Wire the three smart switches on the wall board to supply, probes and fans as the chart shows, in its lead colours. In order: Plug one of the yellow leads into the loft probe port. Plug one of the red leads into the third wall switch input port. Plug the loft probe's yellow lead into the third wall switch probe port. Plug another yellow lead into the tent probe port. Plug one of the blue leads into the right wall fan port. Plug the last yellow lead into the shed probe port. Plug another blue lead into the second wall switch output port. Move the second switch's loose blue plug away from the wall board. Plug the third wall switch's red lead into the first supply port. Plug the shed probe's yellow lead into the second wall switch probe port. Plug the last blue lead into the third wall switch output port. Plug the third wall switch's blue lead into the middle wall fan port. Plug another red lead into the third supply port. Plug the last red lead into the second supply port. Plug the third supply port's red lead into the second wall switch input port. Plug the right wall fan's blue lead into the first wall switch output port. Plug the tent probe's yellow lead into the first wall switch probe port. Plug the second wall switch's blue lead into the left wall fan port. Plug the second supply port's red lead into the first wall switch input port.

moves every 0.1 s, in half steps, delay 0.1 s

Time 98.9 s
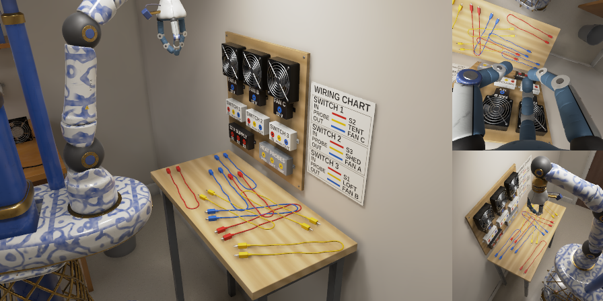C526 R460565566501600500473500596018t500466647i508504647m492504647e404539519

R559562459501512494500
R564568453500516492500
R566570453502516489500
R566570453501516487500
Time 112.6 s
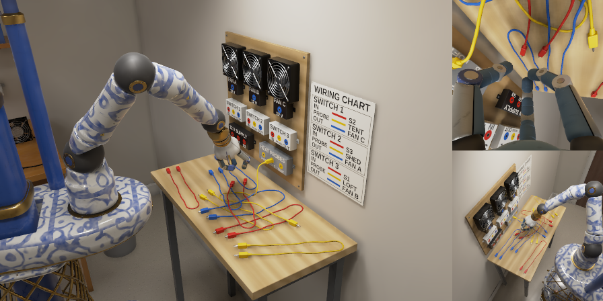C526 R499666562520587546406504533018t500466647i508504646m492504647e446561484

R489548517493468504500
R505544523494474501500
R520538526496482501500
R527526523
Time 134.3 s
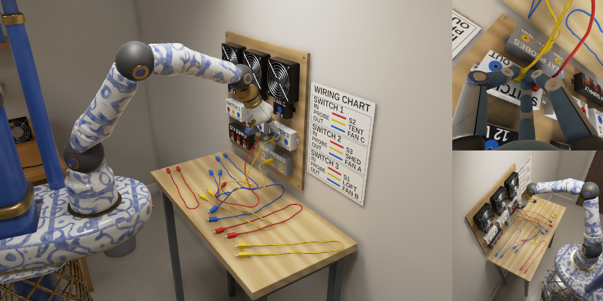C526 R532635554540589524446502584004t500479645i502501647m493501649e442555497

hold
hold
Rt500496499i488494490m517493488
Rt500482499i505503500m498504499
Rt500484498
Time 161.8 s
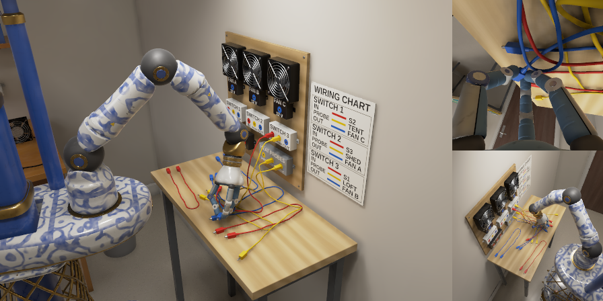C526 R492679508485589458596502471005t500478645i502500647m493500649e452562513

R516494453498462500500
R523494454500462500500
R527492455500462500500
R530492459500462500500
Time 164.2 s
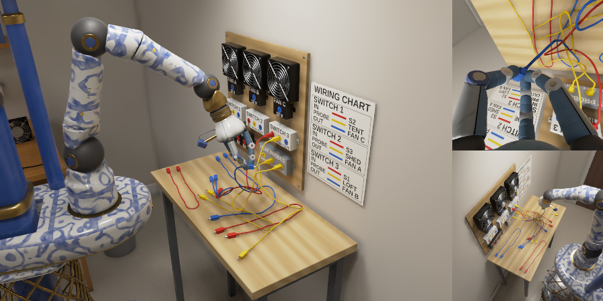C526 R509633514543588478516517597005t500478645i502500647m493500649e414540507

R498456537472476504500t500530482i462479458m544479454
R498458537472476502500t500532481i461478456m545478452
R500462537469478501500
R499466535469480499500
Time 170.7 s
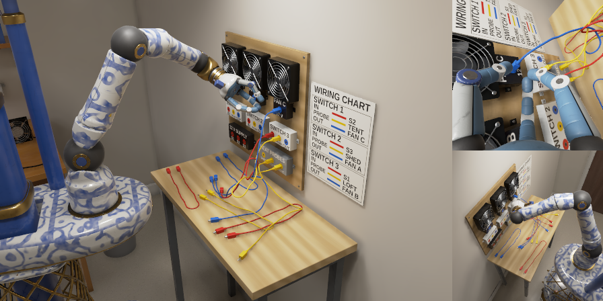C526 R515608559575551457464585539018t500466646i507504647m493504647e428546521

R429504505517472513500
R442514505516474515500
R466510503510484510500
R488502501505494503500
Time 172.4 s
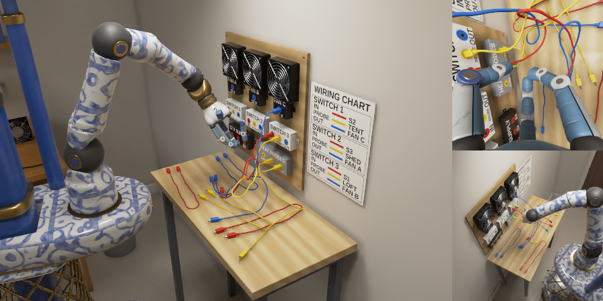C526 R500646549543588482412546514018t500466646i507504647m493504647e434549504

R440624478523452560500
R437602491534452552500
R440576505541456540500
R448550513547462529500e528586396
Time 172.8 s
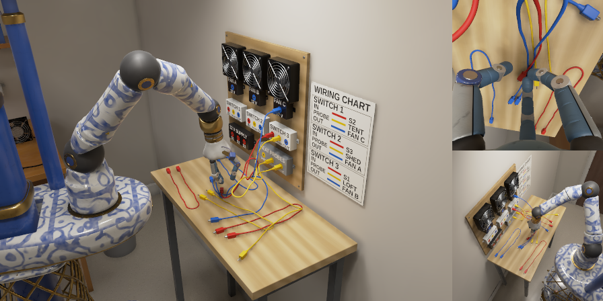C526 R486672546504600508401506484018t500466646i507504647m493504647e449566481

R459530517547468518500e513578407
R469514517541476510500e504568423
R480504512529484504500e498552445
R490502508519490502500e499534467
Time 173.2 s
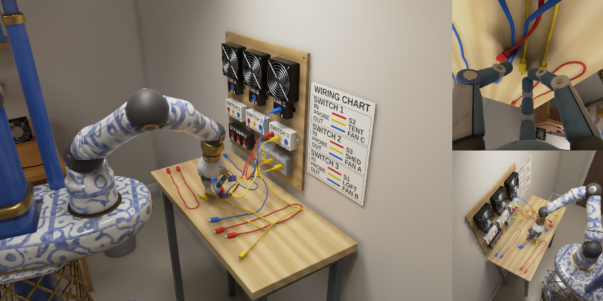C526 R477678551487592538407502464018t500466646i507504647m493504647e451580465

hold
hold
hold
R493496514500492500500
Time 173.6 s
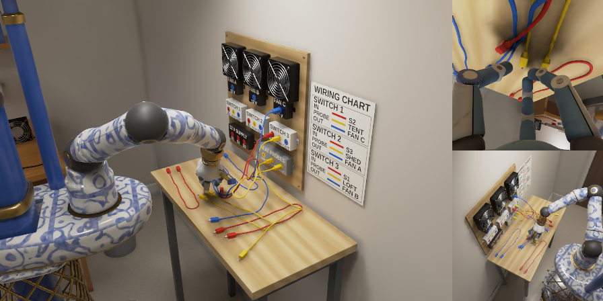C526 R476678552485589542408503461018t500466646i507504647m493504647e451582463

R488496529500484500500
R488510529500480498500
R490526521500480498500
R494530510500486500500
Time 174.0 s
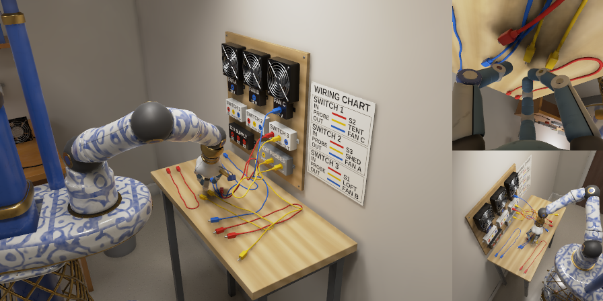C526 R474680557481590540413504450018t500466646i507504647m493504647e456585467

R498526502
R500518500
R502510500
R500506500i499499499
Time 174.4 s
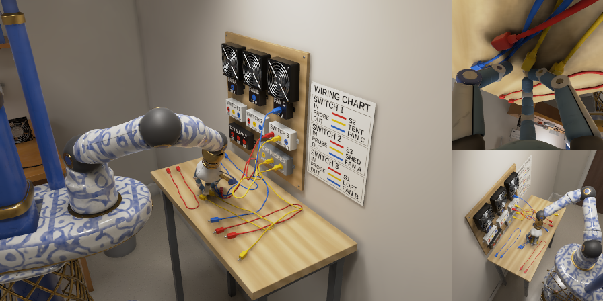C526 R473685557479590539416504447018t500466646i507504647m493504647e458588468

Ri500499499
R493500495
R490498492i502500500
R496498491i502502501
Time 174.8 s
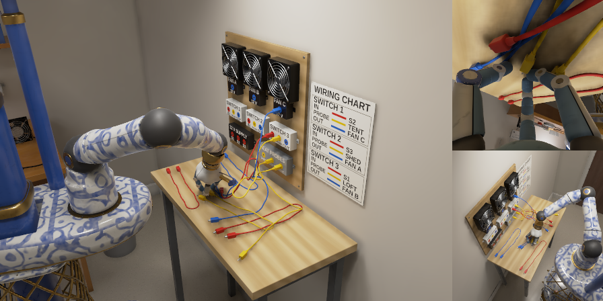C526 R473685557479590539415504447017t500466646i507503646m492504647e457588468

R507498492i501501501
R514498489i500501501
R519500484i499501501
R519500482
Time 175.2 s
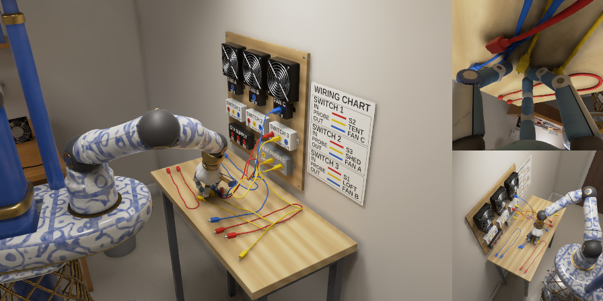C526 R474685554479590539415504447018t500466646i508504647m492504647e456589466

R515500482i498500500
R510502488i499500500
R505506493i500499500e500512492
Ri501500500e501512494
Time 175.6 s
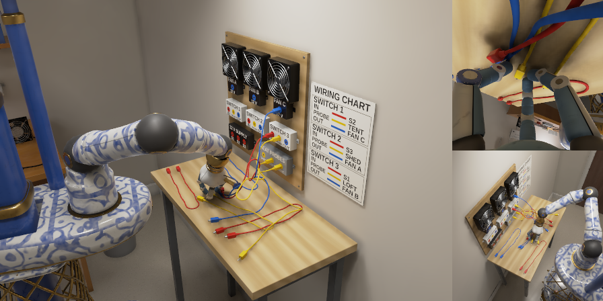C526 R477685551479589540415504447017t500466646i505504646m492504647e456590463

R502502498i504500500
Ri507500501
Ri509501502
Ri509502503
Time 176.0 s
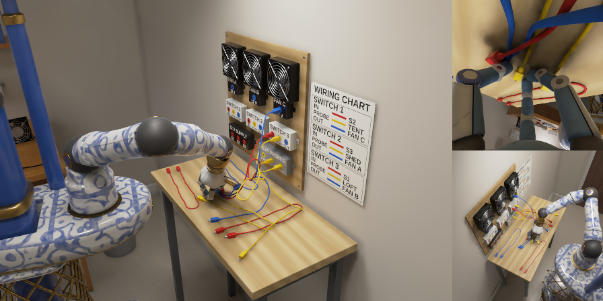C526 R477685551479590539415504447017t500466646i506503645m492504647e456591463

R500502500t500504500i498500501m506497499
R500504500
R500506500t500504500
Rt500504500i498499501m503499498
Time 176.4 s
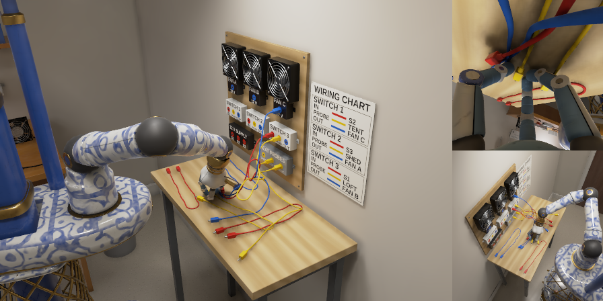C526 R477686550479590539415504447012t500470646i504502645m493503648e456591463

Rt500504500m504499498
Rt500504500
R500500502t500505500
R500494500t500505500
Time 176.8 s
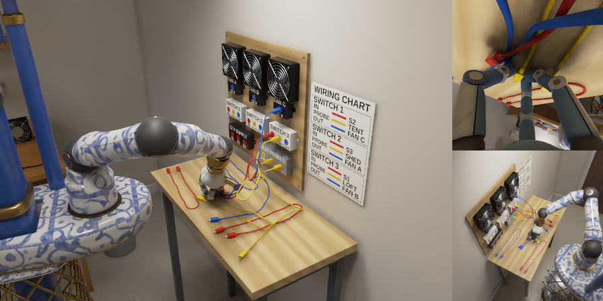C526 R478686550480590539415504447010t500474646i504501646m491503648e456591463

R498482500t500504499i496498498m510497495
R498468500t500515493i480489485m525487482
R500468500t500524488i471484474m533482471
R500484500t500522488
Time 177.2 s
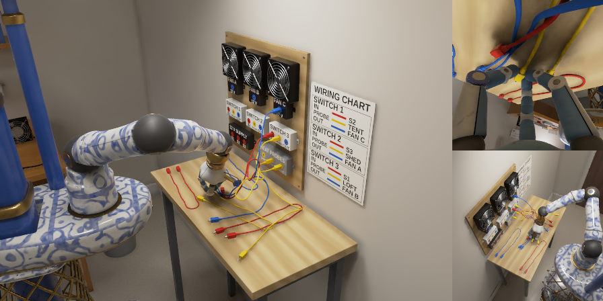C526 R477680550480590539415504447006t500477646i504501646m494502647e454588463

Rt500522489i471485475m532483472
hold
hold
R490490490498512500500
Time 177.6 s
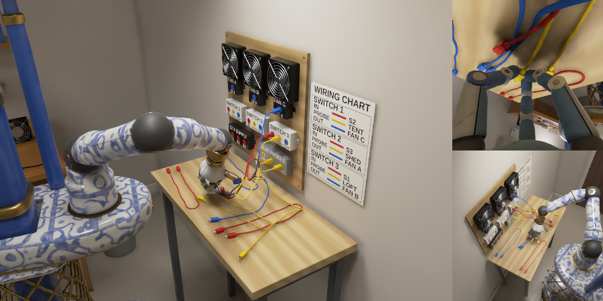C526 R477680551479590539415504447005t500478645i503501645m494501647e454588462

R479482480498524502500
R476474475500530502500
R478472474500534502500
R481470480500536502500
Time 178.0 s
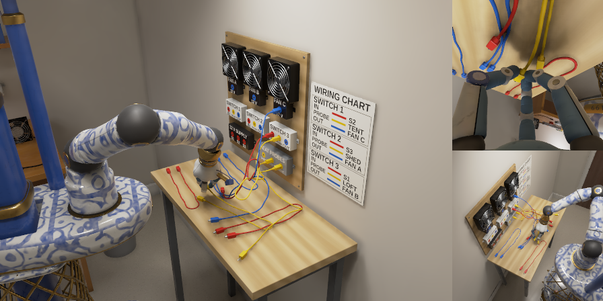C526 R473675546487590543406503466005t500478645i503501645m494501647e444579458

R489468486500538502500
R497464495500538502500
R502460500500536502500
R509454504500536500500
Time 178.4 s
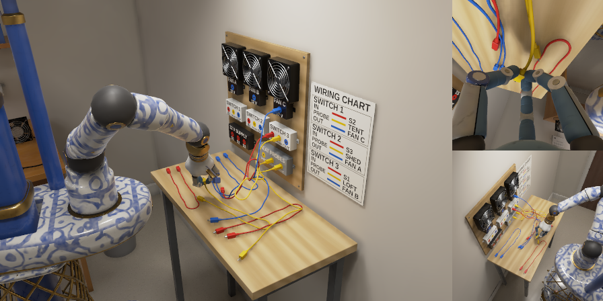C526 R472667544499590545400502495005t500478645i503501645m494501647e433568460

R516450507500536500500
R521450510502536500500
R525452513502536500500
R525460513500536500500
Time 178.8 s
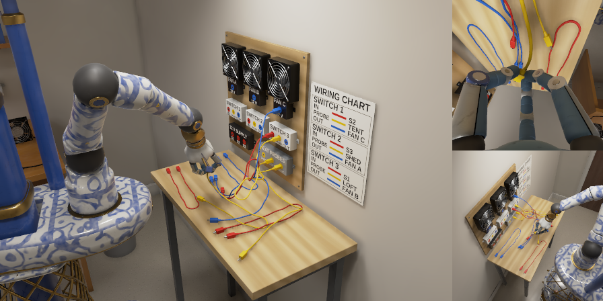C526 R477656546512589543403502523005t500478645i503501645m494501647e424557467

R528470514500536500500
R528484514500536500500
R528496516502536500500
R529508518500538500500
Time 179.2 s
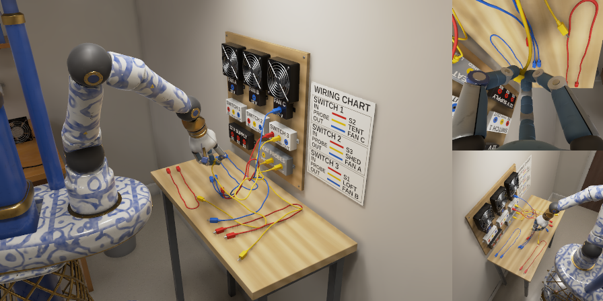C526 R483652549523589539413502548005t500478645i503501645m494501647e421549479

R527518519500538500500
R527526523500536500500t500525486i469483470m535482467
R532530524500536500500t500528484i466482465m538480462
R537528529498536500500t500530482i464480461m540479457
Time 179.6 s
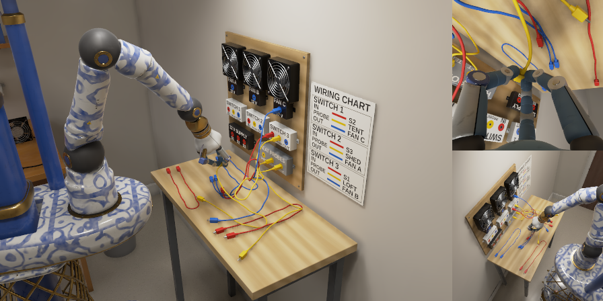C526 R490657554533589531430501571005t500478645i503501645m494501647e424545497

R542528532498536498500
R553524536498534498500
R562520540498532498500
R563514537498524498500
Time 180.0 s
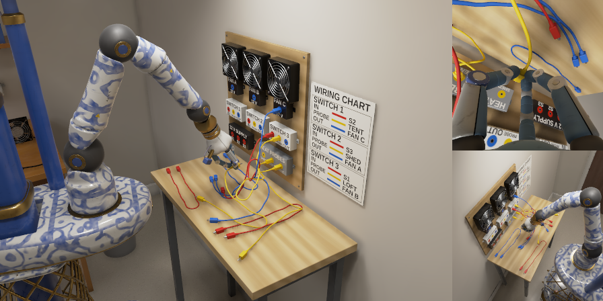C526 R502663562540589522450501587005t500478645i503501645m494501647e431547516

R558508532500516498500
R546504523500510500500
R537502519500506500500
R521502512t500526486i467482468m537481465
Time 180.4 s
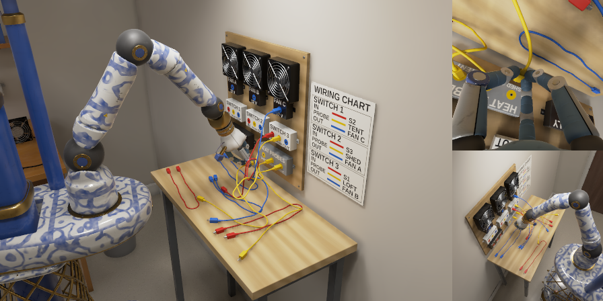C526 R512664568541589518458501591005t500478645i503501645m494501647e438552522

Rt500521490i472485476m532484473
R500498500500500498500i472485475
hold
R500500500m532483472
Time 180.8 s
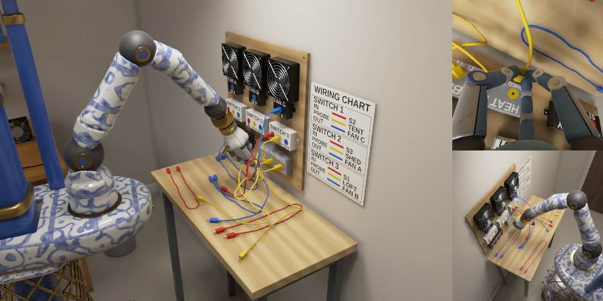C526 R513664569542589518458502591005t500478645i503501646m494501647e438552523

hold
hold
hold
R506486509498498502500
R512476518497496505500
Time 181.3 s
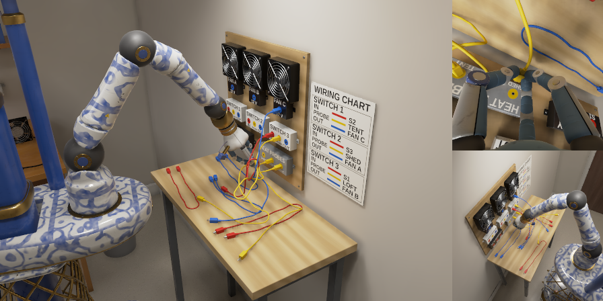C526 R514662569541589518458502591005t500478645i503501646m494501647e439553523

R514480517498496502500
R515490511500496502500
R512496508
R510498506
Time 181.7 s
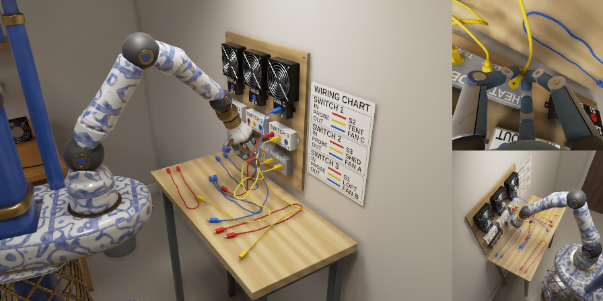C526 R517660572539590518455502589005t500478645i503501646m494501647e441554521

R508500507
R507500505
R509500504
R511500506
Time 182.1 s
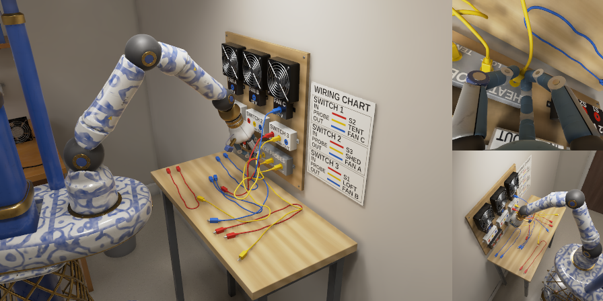C526 R518660573539590518455502589005t500478645i503501646m494501647e442555522

R511500506
R511500506t500525486i469483470m535482467
R514500507t500528484i466482465m538480462
R516502509t500530481i463481460m540479457
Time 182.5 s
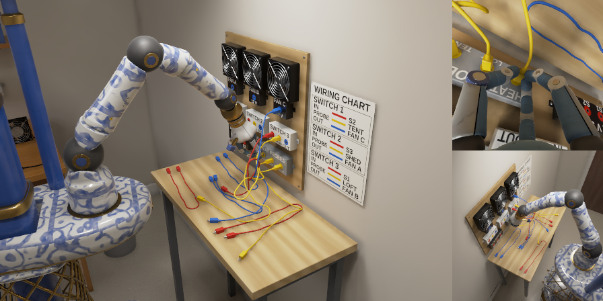C526 R520660574539590518455502589005t500478645i504500646m495501647e444556522

R516502509t500530482
R516500509
R516502509
hold
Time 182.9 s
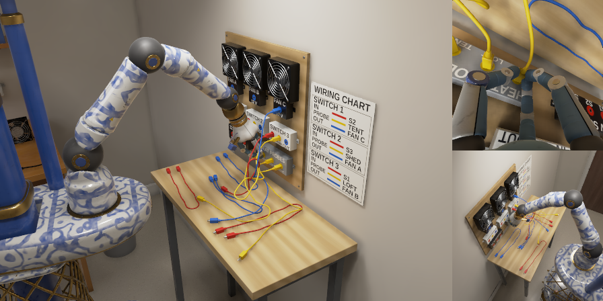C526 R521660575539590517456502590004t500478645i505500646m496501647e445557523

R510502506
R505502503
R502502502
R502500500
hold
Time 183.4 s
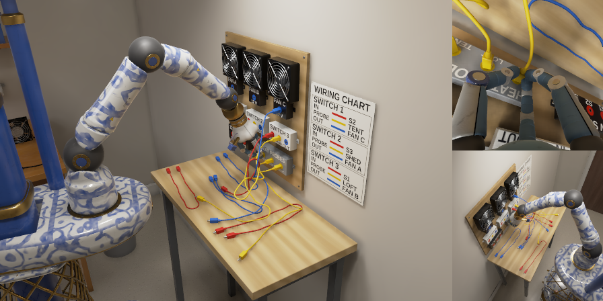C526 R521660575539590518455502590004t500478645i504500646m495501647e444556522

R502500502
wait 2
Rt500495499i493498496m509496493
Rt500482499i503504501m498503500
Rt500484498
Rt500483499m498505500
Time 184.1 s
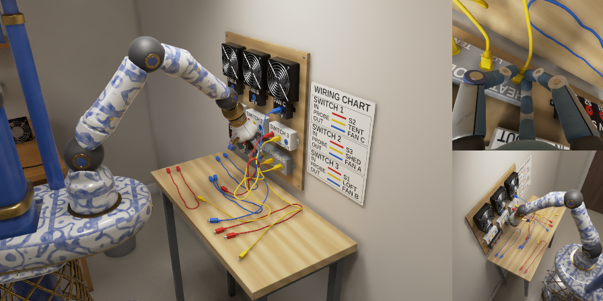C526 R521660575539590518455502589013t500469644i507501646m495502647e444556522

R502502500498500500500t500499501i499502500m496505500
Rt500506502m494505500
Rt500510501m493505500
Rm491504502
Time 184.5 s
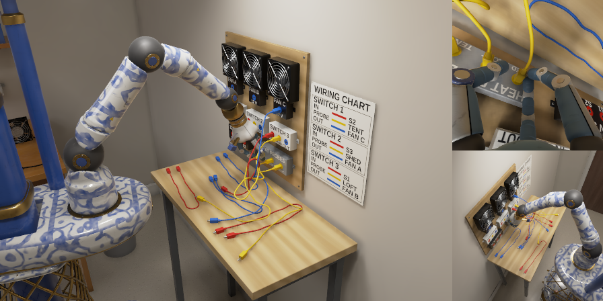C526 R521660574539590518455502589019t500465645i509504647m495505645e444556522

Rt500503500m490503505
Rm490500505
Rm493497504
Rm494496503
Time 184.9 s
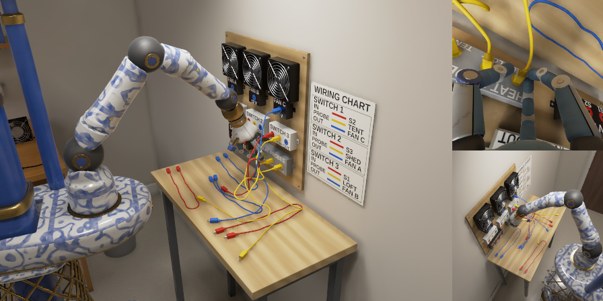C526 R520660574539590518455502589016t500469645i508504647m493504646e444556522

R502496502m495495503
R493486497
R482474492m495498502
R466458483500500500500m499501500
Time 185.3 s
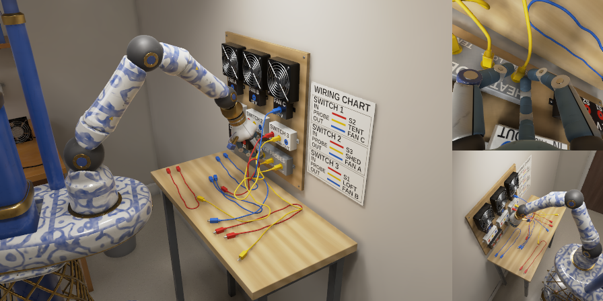C526 R519657574539590517455502589018t500469645i507504647m489500649e441554521

R453448480500496500500t500499501m503503499
R445444483500484500500t500498501m504503498
R443450490500472500500t500498501m503502498
R443462500500466500500t500498501
